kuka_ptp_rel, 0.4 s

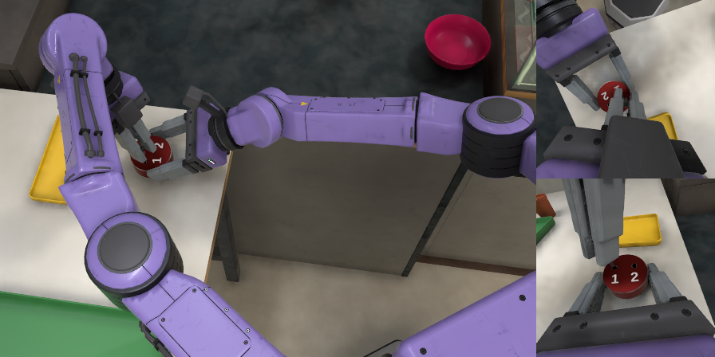R joints 68 -14 93 38 98 23 -44, 619 262 22, 37 80 -47, 91 -41 0, 69. L joints 86 27 92 37 -31 -133 -94, 607 286 73, -33 -16 -93, -43 90 0, 13. Torso joints 682. Camera 64 312 920, 42 -19 -89, -44 -90 -2

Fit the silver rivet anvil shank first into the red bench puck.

R: PTP_REL {A1 0.02, A2 0.02, A3 -0.04, A4 0.05, A5 -0.03, A6 -0.03, A7 0.09}
R: GRIP(59.1)
L: PTP_REL {A1 0.17, A2 0.88, A3 -0.53, A4 0.70, A5 0.45, A6 2.66, A7 4.31}
L: GRIP(0.2)
